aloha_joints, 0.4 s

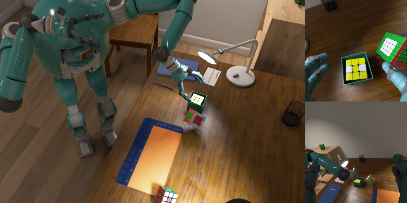R joints 96 39 -10 136 64 -76 136, 393 48 497, 43 90 -9, 89 -43 -12, 126, tips 0 -75 146, 12 74 147, -12 74 147. L joints 115 95 -104 128 -136 79 5, 521 425 127, 52 49 -70, 49 -84 -22, 95, tips 0 56 145, 12 -55 147, -12 -56 147. Torso joints 389. Camera 1262 -156 1136, -58 28 -76, 43 90 1
[2.001, 1.653, -1.815, 2.229, -2.366, 1.380, 0.091, 0.75, 0.000, 0.056, 0.145, 0.012, -0.055, 0.147, -0.012, -0.056, 0.147, 1.674, 0.674, -0.176, 2.376, 1.111, -1.325, 2.370, 1.00, 0.000, -0.075, 0.146, 0.012, 0.074, 0.147, -0.012, 0.074, 0.147, 0.389]

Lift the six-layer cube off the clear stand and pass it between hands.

[2.058, 1.628, -1.880, 2.226, -2.388, 1.344, -0.180, 0.75, 0.000, 0.057, 0.145, 0.012, -0.055, 0.146, -0.012, -0.056, 0.147, 1.673, 0.674, -0.176, 2.376, 1.110, -1.325, 2.370, 1.00, 0.000, -0.075, 0.146, 0.012, 0.074, 0.147, -0.012, 0.074, 0.147, 0.389]
